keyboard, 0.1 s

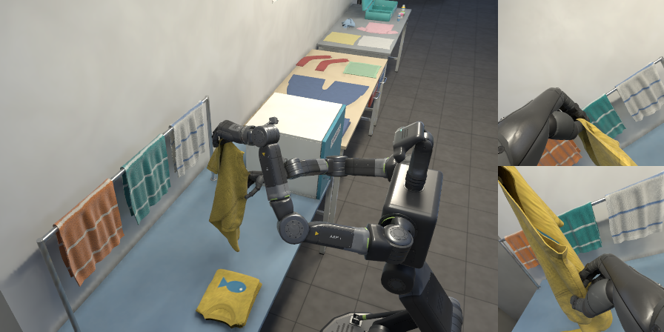R -39 1061 1312, -60 50 -62, -76 -12 64, 21, tips 15 26 124, 21 62 126, 4 63 125, -13 61 122, -28 65 109. L -109 805 1291, -44 82 38, 71 57 -41, 0, tips 12 -45 123, 22 -50 126, 4 -53 127, -13 -47 122, -28 -49 109. Base. Camera 1439, -1 58 82, 100 2 0

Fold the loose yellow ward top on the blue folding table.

R> x9 thumb 0 2 0 index 0 -2 0 middle 0 -2 0 ring 0 -2 0 little 0 -2 0
